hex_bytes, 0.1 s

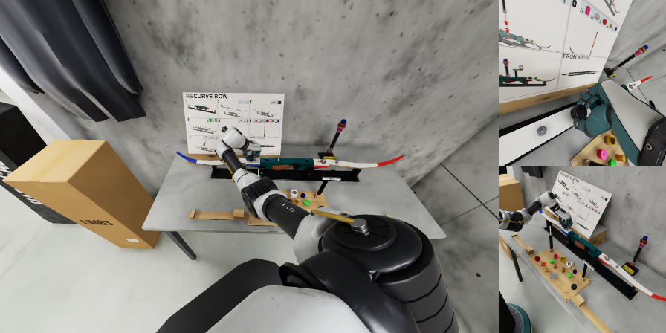R 6 618 640, 2 100 2, 78 -2 63, 23, tips 15 28 124, 24 67 126, 6 66 126, -10 43 56, -22 41 51. Base. Head -34 47. Camera 756, 0 73 68, 100 0 0

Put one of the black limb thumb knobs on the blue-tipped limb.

800800800800800800C4F7F37B180D80183380D80083380D800800800800800800800800800800800
